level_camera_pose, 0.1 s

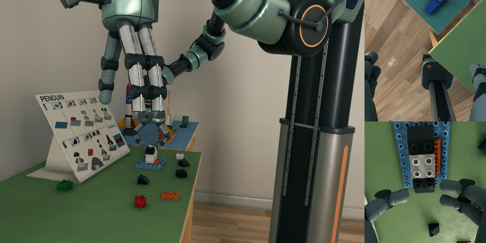R -104 270 1112, 0 100 0, 99 0 -11, 38, tips 0 -29 129, 12 26 130, -12 26 130. L -74 35 390, 0 100 0, -53 0 85, 126, tips 0 75 145, 12 -74 147, -12 -74 147. Base. Camera 349, 1 15 99, 100 -6 0
R474567528500600500599500489038t500500500i500500500m500500500 L482509347500600500447500585126t500500500i500500500m500500500 B500500500

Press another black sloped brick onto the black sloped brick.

R474564528500600500599500489040t500500499i500502501m500501500
